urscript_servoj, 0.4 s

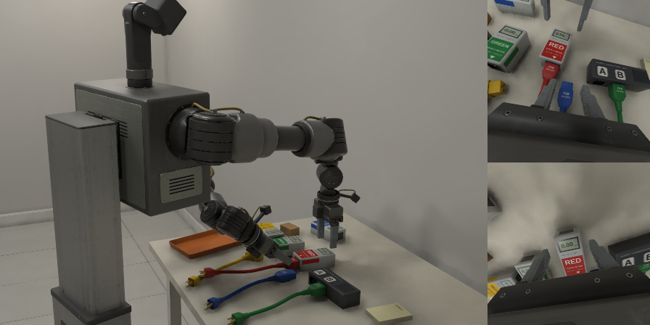R joints 83 4 -112 53 -68 7 -17, 618 -124 86, 0 -1 -100, -36 -93 1, 76. L joints 52 -3 -115 98 26 -88 -101, 438 -116 74, 74 -20 -64, -27 -96 0, 47. Torso joints 846. Base. Camera -711 -1294 809, 62 74 -26, 76 -65 0
servoj([1.4517, 0.0731, -1.9556, 0.9331, -1.1872, 0.1287, -0.2960]) # right
rq_move(80) # right
servoj([0.9141, -0.0436, -2.0048, 1.7053, 0.4602, -1.5307, -1.7668]) # left
rq_move(146) # left
set_torso([0.846])
set_base([0.000, 0.000, 0.0000])

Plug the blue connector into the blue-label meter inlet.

servoj([1.4516, 0.0728, -1.9561, 0.9317, -1.1870, 0.1294, -0.2968]) # right
servoj([0.9079, -0.0480, -2.0069, 1.6922, 0.4609, -1.5301, -1.7607]) # left
